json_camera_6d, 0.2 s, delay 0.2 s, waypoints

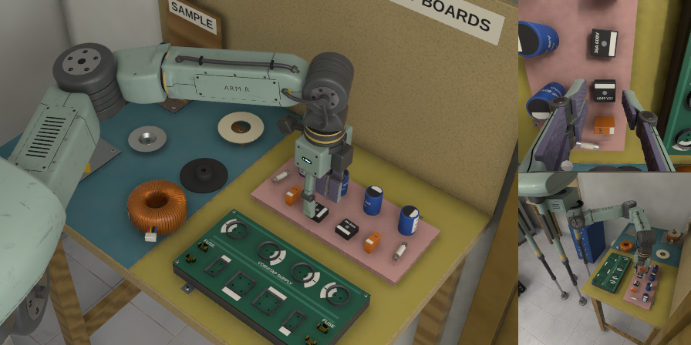R 100 42 1292, 0 70 71, -64 55 -54, 41. Base. Camera 1008, 0 -70 -71
{"arm": {"position": [0.100, 0.042, 1.292], "rotation": [0.770, 0.456, -0.447, -0.638, 0.551, -0.538], "gripper": 0.041}, "base": [0.000, 0.000, 0.000]}

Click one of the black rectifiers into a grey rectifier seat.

{"arm": {"position": [0.100, 0.055, 1.304], "rotation": [0.771, 0.454, -0.446, -0.637, 0.553, -0.537], "gripper": 0.001}, "base": [0.000, 0.000, 0.000]}
